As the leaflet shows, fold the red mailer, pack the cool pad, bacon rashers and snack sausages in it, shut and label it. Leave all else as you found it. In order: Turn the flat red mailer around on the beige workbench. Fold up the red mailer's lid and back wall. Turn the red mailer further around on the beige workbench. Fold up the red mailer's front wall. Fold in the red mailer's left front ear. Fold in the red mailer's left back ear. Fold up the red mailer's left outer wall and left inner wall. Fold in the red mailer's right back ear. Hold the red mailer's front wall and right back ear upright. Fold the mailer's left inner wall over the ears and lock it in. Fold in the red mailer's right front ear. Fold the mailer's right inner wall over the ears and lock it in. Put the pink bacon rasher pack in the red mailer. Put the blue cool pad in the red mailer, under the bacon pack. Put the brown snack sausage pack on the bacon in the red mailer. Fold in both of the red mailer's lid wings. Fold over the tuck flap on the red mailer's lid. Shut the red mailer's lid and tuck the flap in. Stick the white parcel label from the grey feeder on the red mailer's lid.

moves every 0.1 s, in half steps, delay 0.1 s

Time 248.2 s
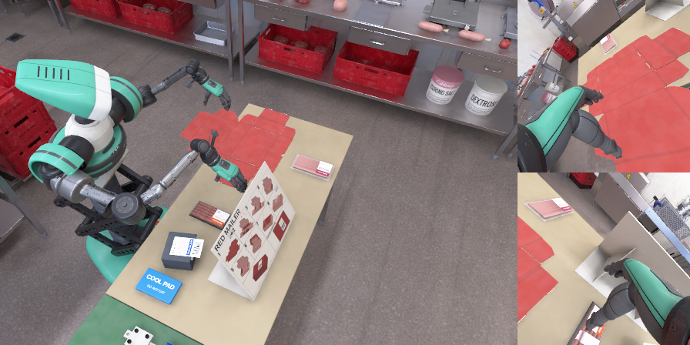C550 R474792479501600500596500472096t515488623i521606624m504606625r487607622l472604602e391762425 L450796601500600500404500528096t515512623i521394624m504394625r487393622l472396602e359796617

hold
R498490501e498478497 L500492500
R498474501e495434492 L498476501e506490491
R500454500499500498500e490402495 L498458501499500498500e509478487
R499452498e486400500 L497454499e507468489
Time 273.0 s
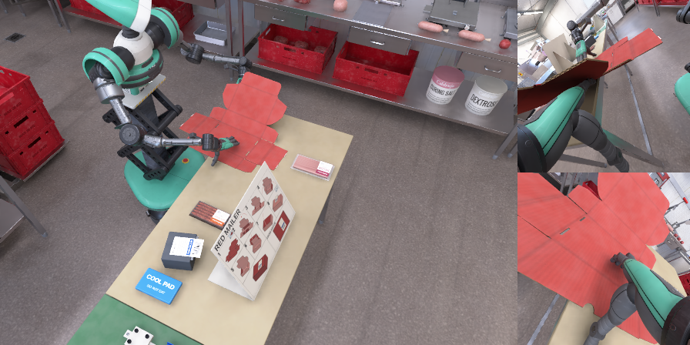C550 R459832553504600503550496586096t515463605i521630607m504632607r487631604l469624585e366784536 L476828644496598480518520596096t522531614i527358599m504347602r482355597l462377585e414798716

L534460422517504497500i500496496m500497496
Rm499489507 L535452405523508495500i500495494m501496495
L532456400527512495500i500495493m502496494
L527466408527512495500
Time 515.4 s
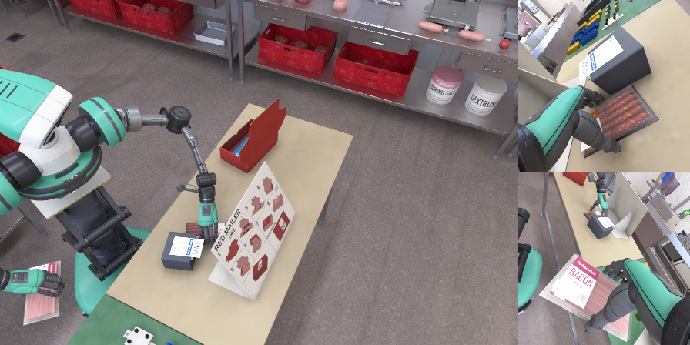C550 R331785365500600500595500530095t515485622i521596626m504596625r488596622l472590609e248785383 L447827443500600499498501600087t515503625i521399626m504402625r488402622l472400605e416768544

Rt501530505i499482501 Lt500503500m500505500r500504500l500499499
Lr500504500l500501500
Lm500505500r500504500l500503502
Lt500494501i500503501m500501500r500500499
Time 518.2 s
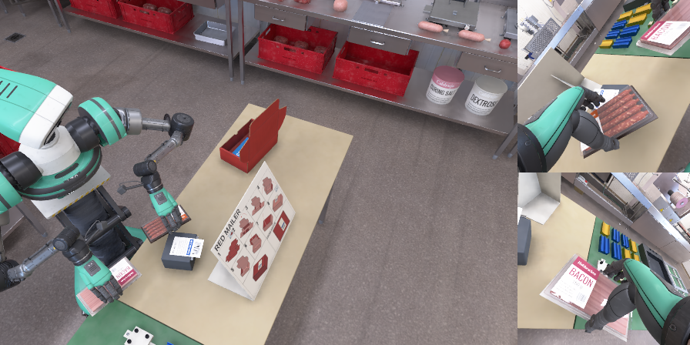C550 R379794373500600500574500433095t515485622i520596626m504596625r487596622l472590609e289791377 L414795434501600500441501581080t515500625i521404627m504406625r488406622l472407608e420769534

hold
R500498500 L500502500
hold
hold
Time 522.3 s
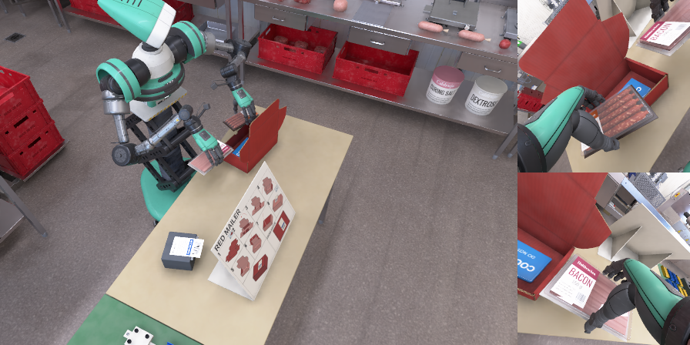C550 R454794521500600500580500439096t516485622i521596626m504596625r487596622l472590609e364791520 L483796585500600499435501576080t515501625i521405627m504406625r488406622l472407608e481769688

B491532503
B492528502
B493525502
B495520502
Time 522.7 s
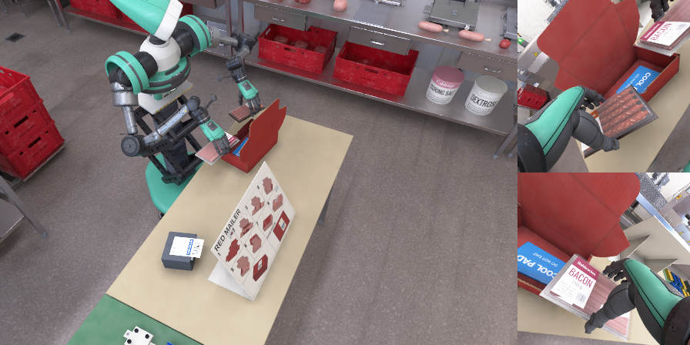C550 R459794534500600500580500440096t516485622i521596626m504596625r487596622l472590609e369791531 L489796598500600499434501575080t515501625i521405627m504406625r488406622l472407608e485769700

B496516502
B497512501
B498508500
B499504500
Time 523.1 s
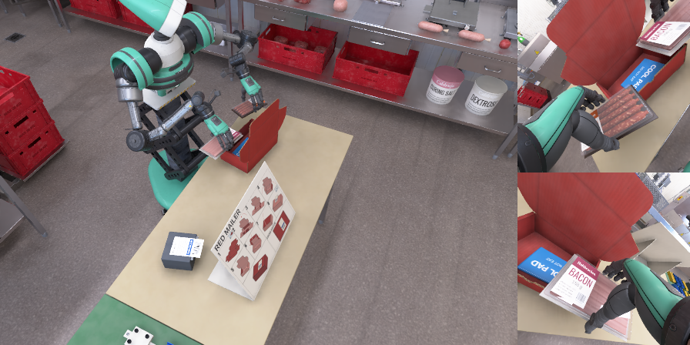C550 R462794541500600500580500440096t516485622i521596626m504596625r487596622l472590609e372791536 L491796605500600499434501575080t515501625i521405627m504406625r488406622l472407608e487769706

hold
hold
hold
hold
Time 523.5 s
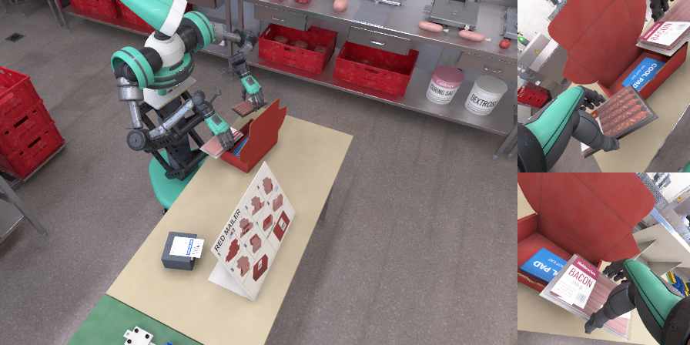C550 R462794541500600500580500440096t516485622i521596626m504596625r487596622l472590609e372791537 L491795605500600499434501575080t515501625i521405627m504406625r488406622l472407608e487769706

hold
R532500525 L530498510500492500500
R565502547500498500500 L560498517500482500500
R585504560 L579498521500478500500
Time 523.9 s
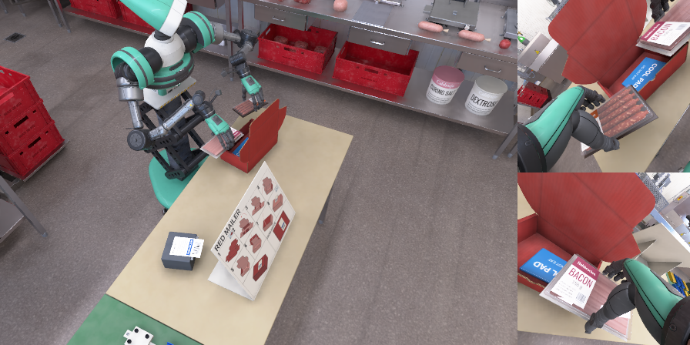C550 R466794544500600500580500441096t515485622i521596626m504596625r487596622l472590609e379791539 L495795606501600500431501573080t515501625i521405627m504406625r488406622l472407608e487768708

R587506559 L579500521500478500500
R584512556500498500500 L577498520500480500500
R579524547 L568498519500480500500
R563548533 L543496513
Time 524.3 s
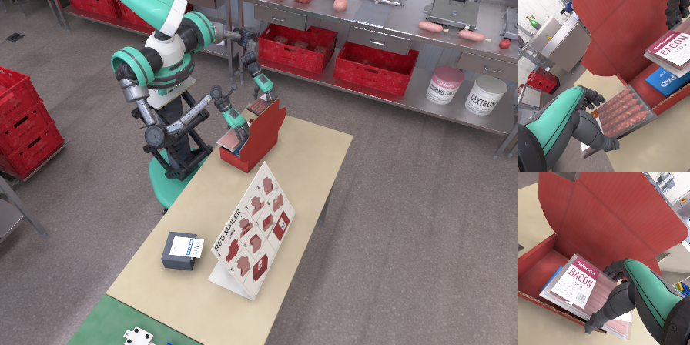C550 R484797556499600500581501442096t515485622i521596626m504596625r487596622l472590609e394790546 L511796610500600500421500561080t515501625i521405627m504406625r488406622l472407608e487766709

R547570518
R523578507 L500498500
R507574500
R499568498e475516502 L499498498500498500500
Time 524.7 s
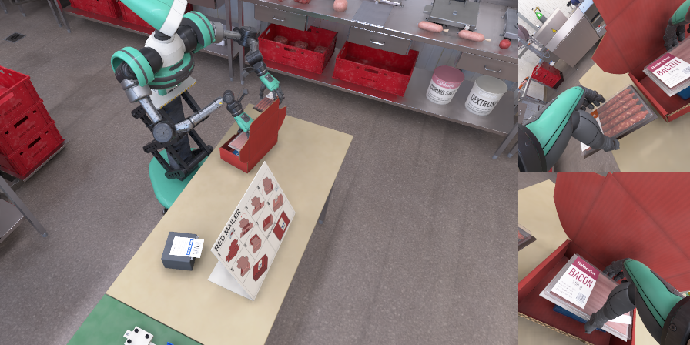C550 R492810559499600500581501442096t515485622i521596626m504596625r487596622l472590609e395793550 L515795611500600500419500559080t515501625i521405627m504406625r488406622l472407608e487766709

R497562499
R497546499
R498530501
R500516500
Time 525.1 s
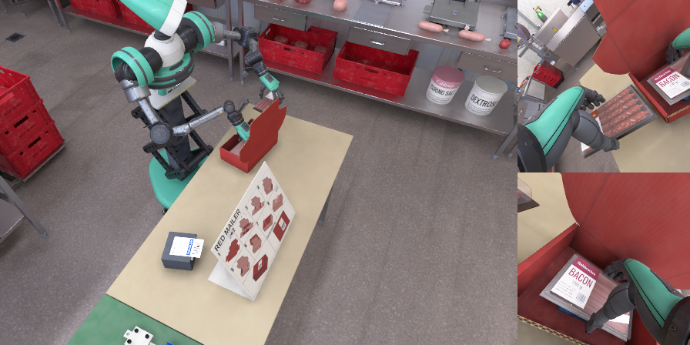C550 R492822559500600500581500442096t515485622i521596626m504596625r487596622l472590609e391795551 L515795611500600500418500558080t515501625i521405627m504406625r488406622l472407608e487766709

R498510501
Rt500528506r501497500
L500500500
hold
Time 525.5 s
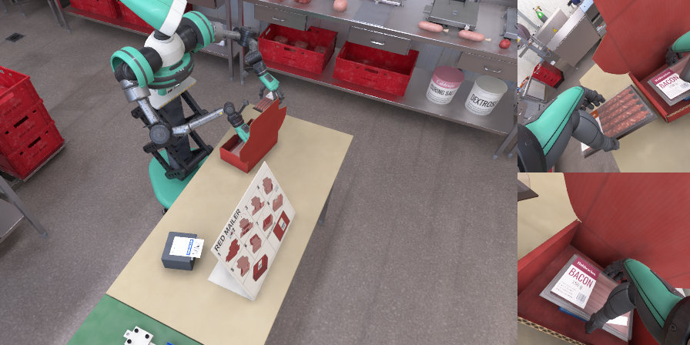C550 R492823559500600501581501442096t515484622i521595626m504596625r488596622l472590609e392795551 L515795611500600500418500558080t515501625i521405627m504406625r488406622l472407608e487766709

Rt500530506r500496501
hold
hold
Rr500497500 L500498500
L500496500
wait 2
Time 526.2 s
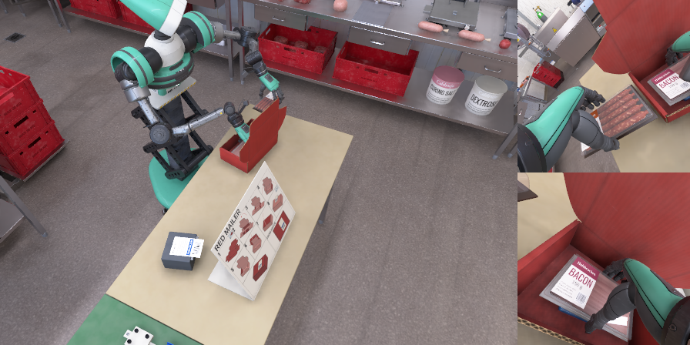C550 R492823559500600500581500442096t515484622i521595626m504596625r487596622l472590609e392795551 L515795611500600500418500558080t515501625i521405627m504406625r488406622l472407608e487766709

hold
R497504502t500514504i500491501m500495500r500498500
R495500503t499500500i500499500m500499500r500500501
R495498503t500499500i500501500m500501500r500501500l500501500
R495490503t500499499i500502500m500502500r500502500l500502499
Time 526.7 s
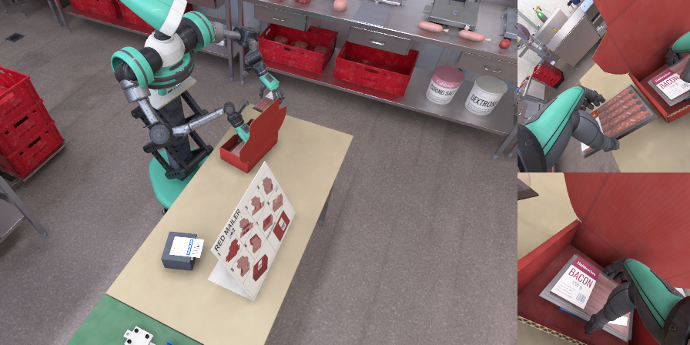C550 R492823559500600500581501442096t515482621i521596625m504596625r487596622l472590609e391795551 L515795611500600500418500558080t515501625i521405627m504406625r488406622l472407608e487766709

R497474502t500499499i500502500m500503500r500503500l500503499
R497452499t500498498i500503500m500503500r500503500l500504499
R500428500t500497498i500509498m500509500r500509499l499510496
R496408498t500500499i500509498m500509499r500510499l500511495
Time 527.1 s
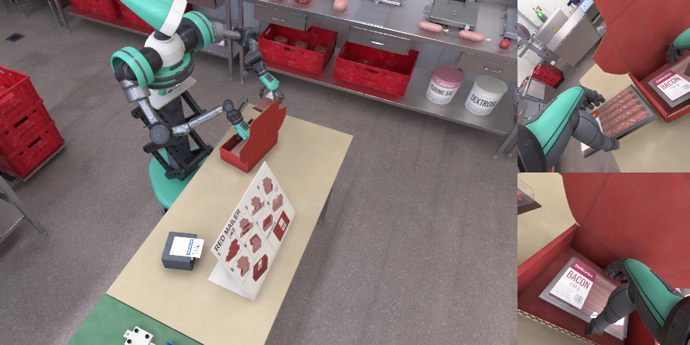C550 R491816559500600500581500442096t515481620i521600625m504600625r487600622l473592608e393794550 L515795611500600500418500558080t515501625i521405627m504406625r488406622l472407608e487766709

R478394490t500503501m500507499l500510495
R451394474t500505503r500503499e498474466 L496500493
R426424445l499505497e460486452 L475500457
R409456418 L453498414
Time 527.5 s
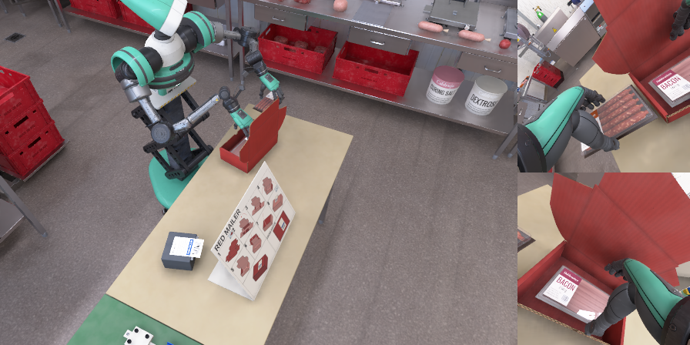C550 R485796556501600500581499442096t515484621i521608623m504608624r487609621l473602604e392789544 L515795610500600500418500558080t515501625i521405627m504406625r488406622l472407608e488768706

R402478403508504497500 L440498389
R406480403516510492500 L439498387502502499500
R427482421531520481500 L441500391i499506501m500512500r501507500e506522378
R451484441544528472500 L442500392e498512381
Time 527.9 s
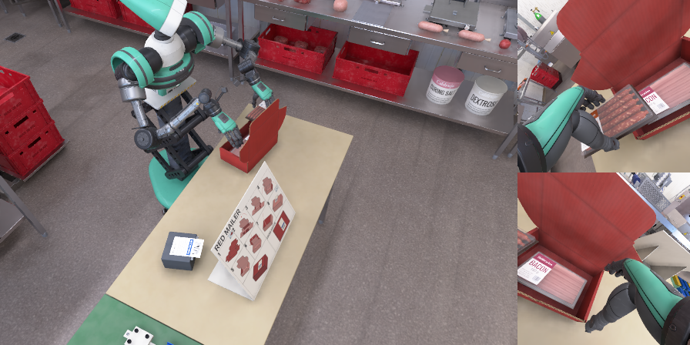C550 R466790538505600507579500438096t515485622i521608623m504608624r487609620l472604602e373792537 L503795588500600500419500558080t515501625i521405627m504406625r488406622l472407608e490776681

R468486456553532467500 L446506392e491508383
R476490461554534466500 L453516390e481506391
R479492463554534466500 L467542403
R482492467554534466500 L480562423
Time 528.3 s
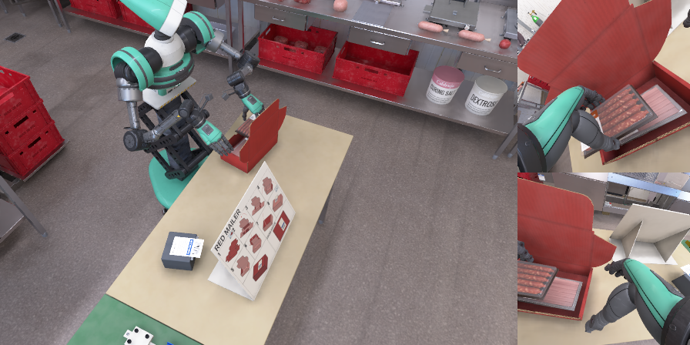C550 R461787530533586538564509424096t515485622i521608623m504608624r487609620l472604602e364799545 L493798566500600501419500558080t515501625i520405627m503406626r488406622l472407608e487778658

R481494469554534466500 L491574459
R483494473550532466500 L496568486
R489496483531520478500 L501556502t498474500
R497498495512508493500 L502542503
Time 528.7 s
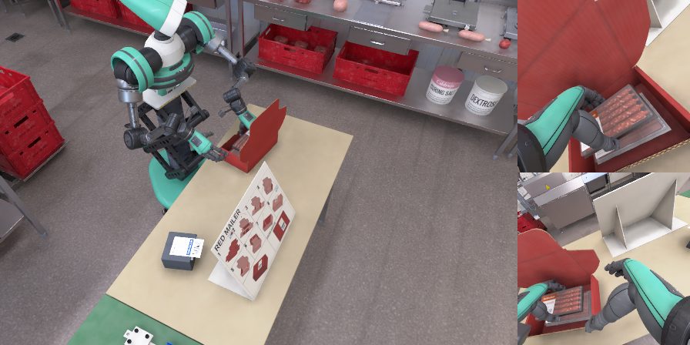C550 R458785524561557554550526417096t515485622i521608623m504608624r487609620l472604602e361806555 L491812558500600501419500558080t515501625i520405627m503406626r488406622l472407608e483782656

L502532503
L501524502
L501516502
L500510500
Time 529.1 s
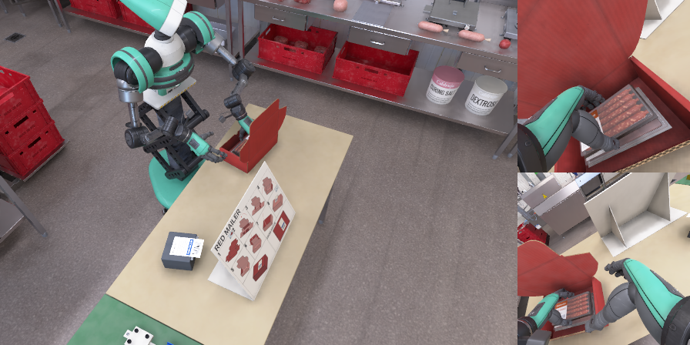C550 R458785524563555555549527417096t515485622i521608623m504608624r487609620l472604602e361806556 L491818558500600500419500558080t515501625i520405627m503406626r488406622l472407608e482784657

hold
hold
R500500500
hold
Rt500498499i500502499m500503499r500502499l500503498 Lt497480501i500505501m501509500r500505501l500499500
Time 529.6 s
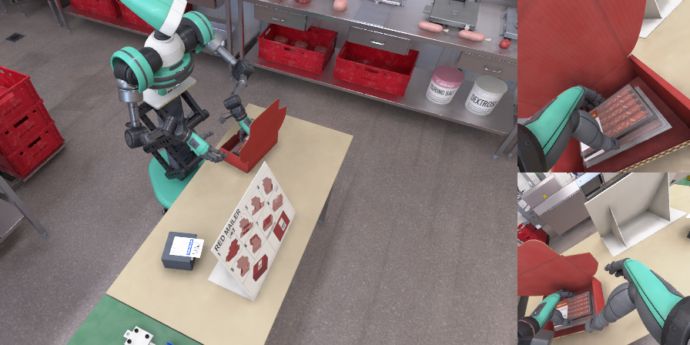C550 R458785524563556555549527417096t515485622i521608623m504608624r487609620l472604602e361806556 L491818558501600499419501558080t515501625i520405627m503406626r488407622l472407608e482784657

Rt500492495i500509494m500508495r500508495l500506495 L498502501t499493500i500502500m500503500r500502500
Rt500488493i500513491m500512492r500511493l500511491 L500498500t500501500i500499500m500499500r500499500
Rt500484490i500516488m500516488r500513491l498515488 L500494500t500501500m500499500r500499500l500499500
Rt498486489i500515488m500511491r500514489l497516485 L500486500t500501500i500498500m500498500r500498500l500498499e508490497
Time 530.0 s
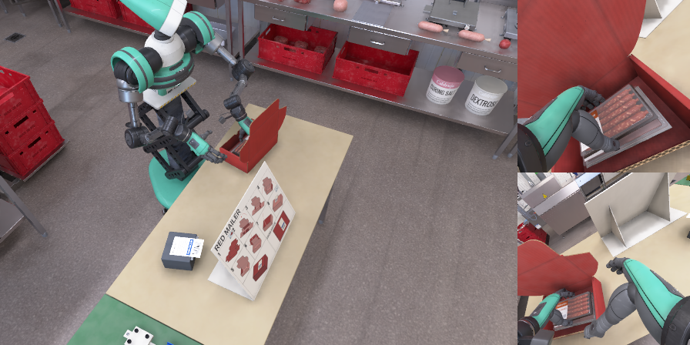C550 R458785524562556555549527417096t515474615i521620615m504620616r487620614l473613596e361806556 L491818558501600500419500558084t515503625i520403627m503405626r487405622l472406608e482784657

Rt500491492m500510492r500511491l497512488 L498468501t500501500i500498499m500498500r500497500l500498499
L499450503t500506499i500494498m500493500r500493500l500494497
Rt501498497l499503497 L498428501t500508499i500492497m500490500r500492500l499490495
L498414508r500493500
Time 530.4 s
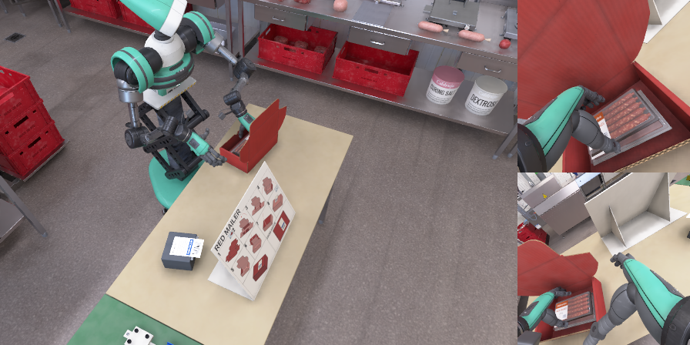C550 R458785524563556555549527417096t515465608i521630607m504630609r487630605l470624584e361806556 L491811558500600500419500558090t515507624i520403627m503400626r487400622l473405607e484782656

L501406539i501494498r500495500l499493497
L513414577t500501500i501495499m501499500l499494497
L533440605e530482585
L553470615499498503500e525486612
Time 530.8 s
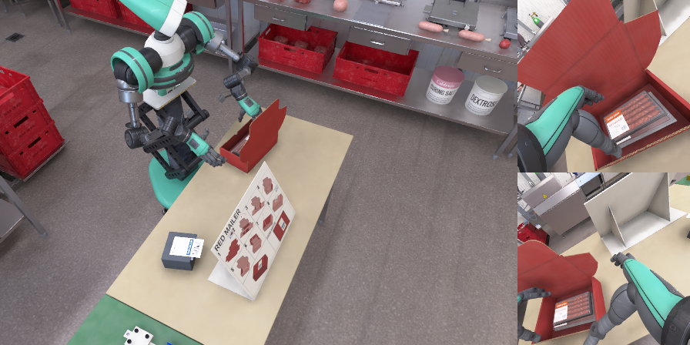C550 R458785524563556555549527417096t515464606i521630607m504630608r487631605l470624585e361806556 L493792571501600499419501558096t515512623i521396625m504394626r487393622l472396603e489777664

L564484613491494508500e512492629
L563488604480488517500e497496631
L553486578468478527500e486500617
L544486551457472534500e476504598
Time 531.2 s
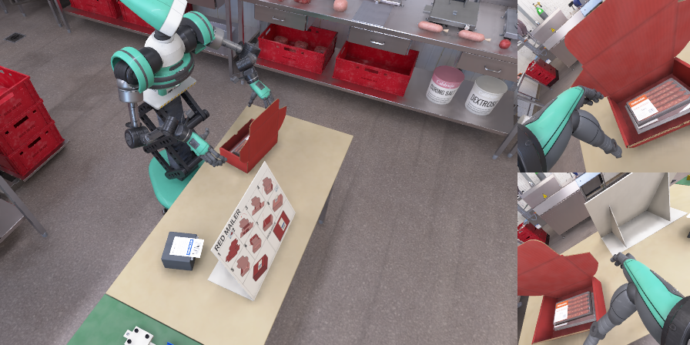C550 R458785524562556555549527417096t515464606i521630607m504630608r487631605l470624585e361806556 L505789591490598485414499551096t515512623i521395624m504394626r487393622l472396602e489776690

L535488533452468537500
L530490526451468538500
L529490524451466538500
L528492522451466538500
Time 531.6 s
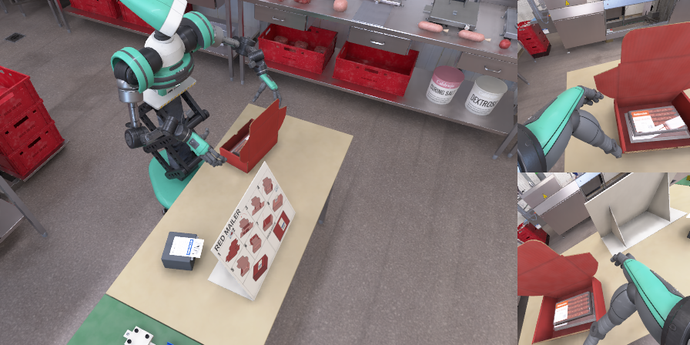C550 R458785524563556555549527417096t515464606i521630607m504630608r487631605l470624585e361806555 L511786596473582449406489533096t515512623i521395624m504394626r487393622l472396602e482778706

L527492521451468538500
L524494520454470536500
L516496514470480524500
hold
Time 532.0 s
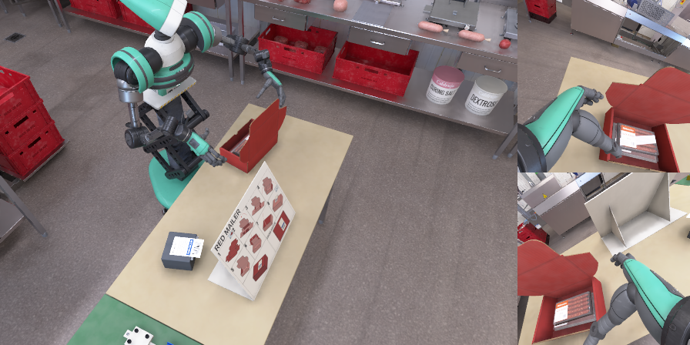C550 R458785524562556555549527417096t515464606i521630607m504630608r487631605l470624585e361806556 L516784599469555422405474519096t515512623i521395624m504394626r487393622l472396602e474781714

hold
hold
hold
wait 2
R501500502 L497500499
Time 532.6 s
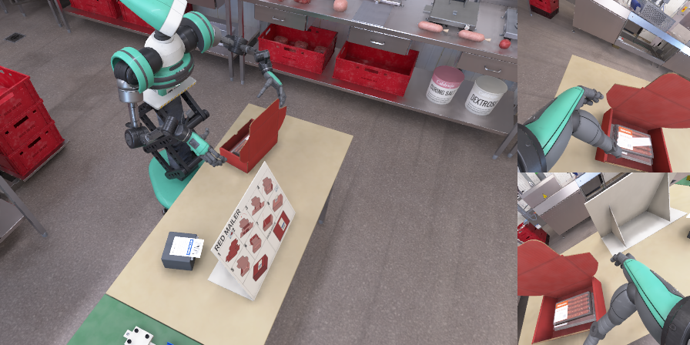C550 R458785524562556555549527417096t515464606i521630607m504630608r487631605l470624585e361806556 L516784599469554422405474519096t515512623i521395624m504394626r487393622l472396602e473782714

hold
hold
hold
R531498485503498493500 L522500479494502501500t500506497i500494497m500495497r500495497l500496497
R561496469504496488500 L546498457488504503500t500512494i500489493m500489493r500491495l500490493
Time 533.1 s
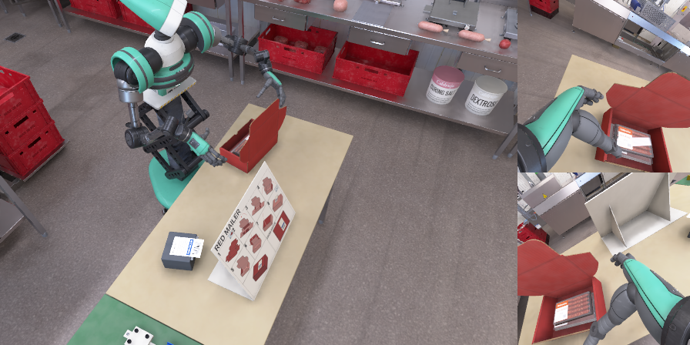C550 R459785524563555555549527417096t515464606i521630607m504630608r487631605l470624585e362806555 L515784598469554422405474519096t515512623i521395624m504394626r487393622l472396602e474782713

R579498460508496486500 L559498444485504502500t503515492i500484490m500486491r501488492l500486488
R579498460508496486500 L559498444487504501500t501516490i500484488m500486490r501487491l498484485
R581496471508494486500 L549496439485508502500t500514489i500485489m500486490r500486489
R579494483508490486500 L534494434486514504500t498510491m500490491r500489491
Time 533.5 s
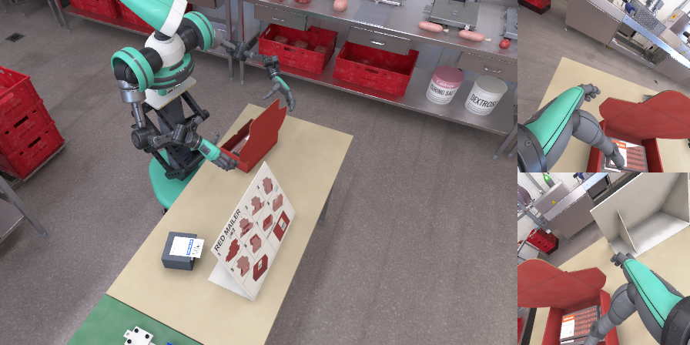C550 R475784517565546560555526420096t515464606i521630607m504630608r487631605l470624585e374802551 L527783587465546418407474526096t517529614i521377613m504378615r488379612l472382591e479786699

R578496508510482486500 L512496429487520506500t498505494m500494495r500492494
R571496526511478491500 L494496430487522506500t499501498l499496496
R546498525508484495500 L490498454492514503500t500500499
L496496482l499496495
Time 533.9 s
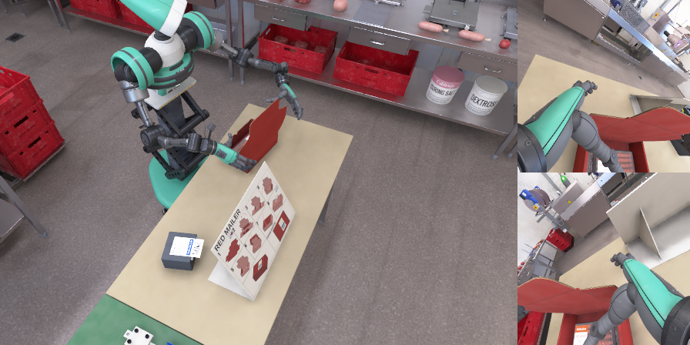C550 R490783519559537571567527431096t515464606i521630607m504630608r487631605l470624585e385798550 L528782573451536421413473541096t515536606i521370607m504370608r488369605l470378587e482787686

R500498504 L497496499500500500500
hold
hold
hold
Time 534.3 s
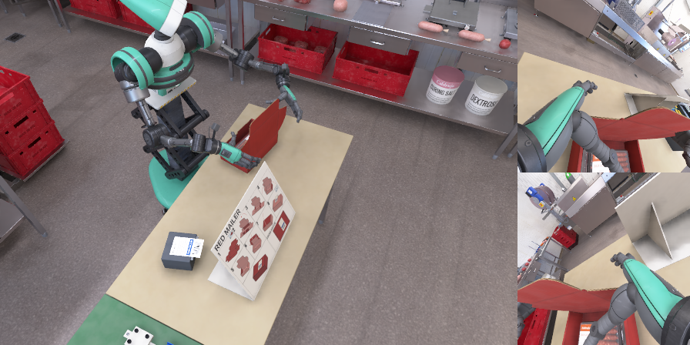C550 R490782520559536572568527431096t515464606i521630607m504630608r487631605l470624585e385798550 L528782572451536421413473542096t515536606i521370607m504370608r488369605l469375583e482787686

hold
R499500498 L500500500
R499500498 L503500501
hold
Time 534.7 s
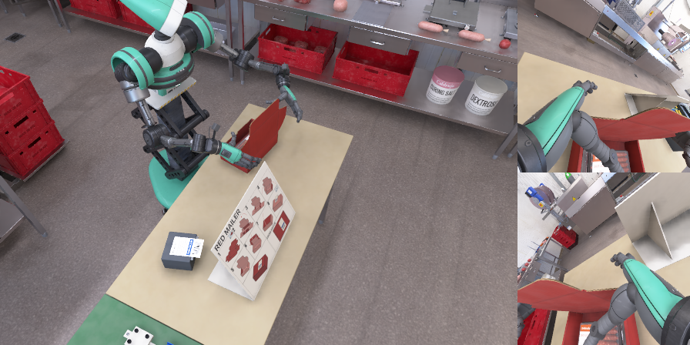C550 R490783520559536572567527431096t515464606i521630607m504630608r487631605l470624585e385798550 L528782572451536421413473542096t515536606i521370607m504370608r488369605l469375583e482787686

hold
hold
R507498519500498500500e496500500 L484498486498502501500
R513498536e489502497 L469498472498504501500
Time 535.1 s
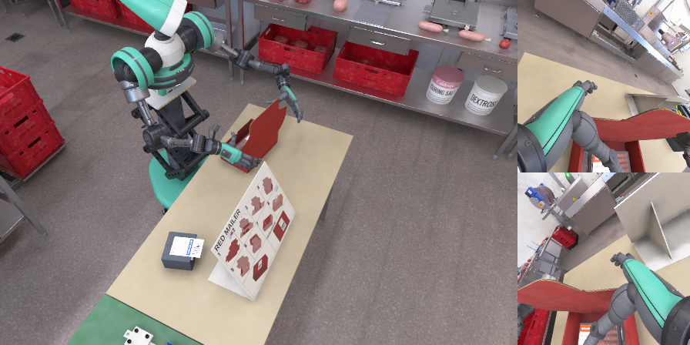C550 R491783520559536572567527431096t515464606i521630607m504630608r487631605l470624585e385798550 L528782572451536421413473542096t515536606i521370607m504370608r488369605l469375583e482787685

R510500543e486506504 L464500473500502500500
R505502537500502500500 L468500482502496499500
R497502533497508502500 L469502491503490498500
R494504532493514504500 L468504499507486496500
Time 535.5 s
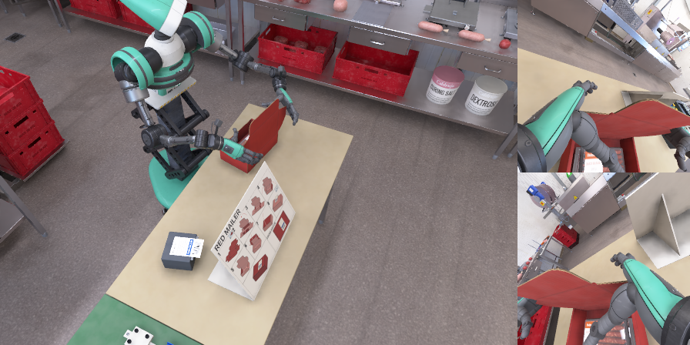C550 R492783528560536572567527431096t515464606i521630607m504630608r487631605l470624585e382799551 L521782567452537420413473541096t515536606i521370607m504370608r488369605l469375583e481789685

R492504533493518504500 L466504498507482496500
R493504530493522504500 L466504495508480495500
R499504536492522505500e482514516 L465506489508480495500
R501504532492520505500e486510511 L469504489508480495500
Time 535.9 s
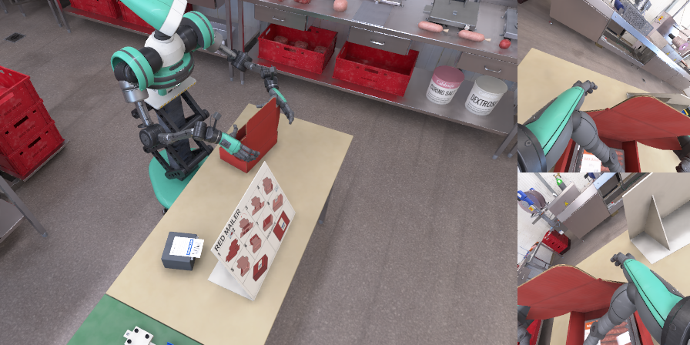C550 R491784532568542561556525421096t515464606i521630607m504630608r487631605l470624585e378803556 L516783567463542417407475528096t515536606i521370607m504370608r488369605l469375583e478791687

R503504519495512503500 L480504491507486496500
R503502508 L491502494
hold
L501500497500500500500
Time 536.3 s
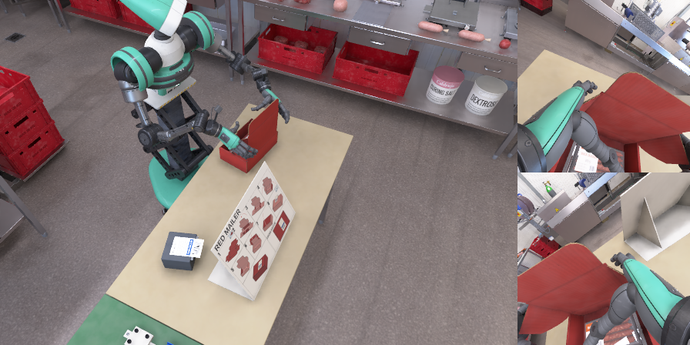C550 R491784535571545554549523416096t515464606i521630607m504630608r487631605l470624585e377804557 L514784566471546416405476519096t515536606i521370607m504370608r488369605l469375583e477792685

R501500502500502500500 L498500497500498500500
R504502510498510504500 L490504492503492498500
R504504518494518506500e499504506 L482506486508484495500
R507506522492522505500e496500498 L479506482510480494500
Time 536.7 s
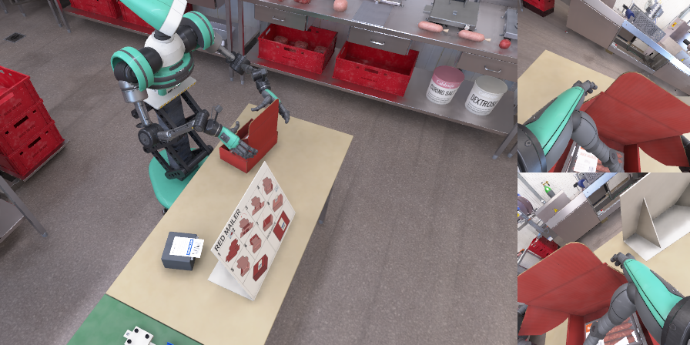C550 R491785536572547551545523414096t515464606i521630607m504630608r487631605l470624585e377804558 L513784566475547415404477516096t515536606i521370607m504370608r488369605l469375583e476794683

R509504518493522504500 L483504480507478496500
R515502517501520497500e505500504 L488500477497480499500
R520500516508516490500e502500499 L491500475489484505500
R518500514510512489500e497500499 L491502478485488507500
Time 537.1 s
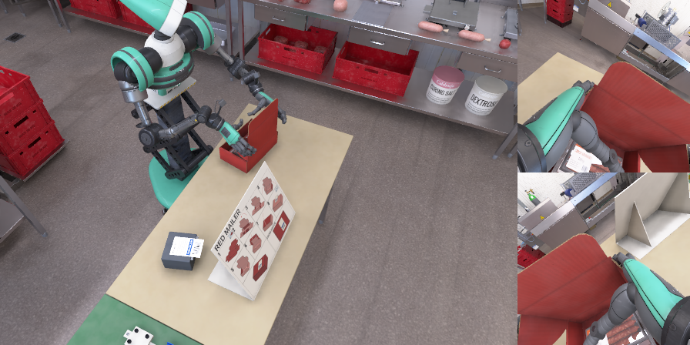C550 R494785539579548539532522408096t515464606i521630607m504630608r487631605l470624585e377805557 L510785562488548413402479501096t515536606i521370607m504370608r488369605l469375583e473797677

R514502515511508491500e498502504 L490504480488492507500
R512502516e501502506 L489504483493496504500
R511504514i500499501e504502507 L487506482i500502501
R510504512e506502506
